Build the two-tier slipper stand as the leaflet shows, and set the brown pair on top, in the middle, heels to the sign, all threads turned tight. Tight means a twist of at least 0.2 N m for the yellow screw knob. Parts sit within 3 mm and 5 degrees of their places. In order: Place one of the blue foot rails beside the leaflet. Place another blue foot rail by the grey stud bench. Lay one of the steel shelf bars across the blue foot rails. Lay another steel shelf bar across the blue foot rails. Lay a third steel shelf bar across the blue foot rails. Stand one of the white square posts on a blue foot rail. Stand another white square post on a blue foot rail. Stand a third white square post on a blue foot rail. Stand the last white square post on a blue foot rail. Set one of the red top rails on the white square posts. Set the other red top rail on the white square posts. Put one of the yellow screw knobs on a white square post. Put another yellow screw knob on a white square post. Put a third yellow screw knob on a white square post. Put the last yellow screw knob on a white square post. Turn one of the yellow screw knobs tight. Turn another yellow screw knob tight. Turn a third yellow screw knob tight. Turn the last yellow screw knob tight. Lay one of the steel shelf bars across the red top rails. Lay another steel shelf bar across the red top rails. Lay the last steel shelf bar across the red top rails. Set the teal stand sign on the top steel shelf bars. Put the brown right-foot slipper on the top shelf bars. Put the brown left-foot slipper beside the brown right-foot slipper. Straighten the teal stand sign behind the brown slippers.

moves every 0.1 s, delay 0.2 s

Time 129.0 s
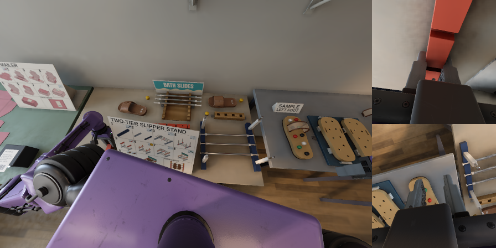C563 R626607260500600500401500517031e616567177 L383685308498596471600500493026e377604245 E517563

L500478500e496491496
L500461500e494485494
L500446500e492479493
L500437500e490473493
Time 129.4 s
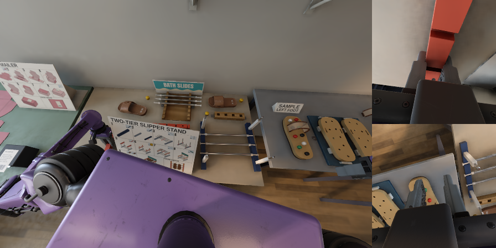C563 R626607259500600500401500517031e617567177 L383679308498596471600500493026e376601244 E517563

L500432500e490472495
L500431500e491472497
L500431500e491470499
L501431500e491467501
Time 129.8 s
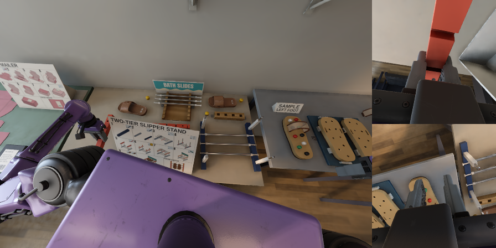C563 R626607260500600500401500517031e616567177 L383657308498596471600500493026e373593241 E517563

L501431500e492466502
L503431502
L507432504
L516437509
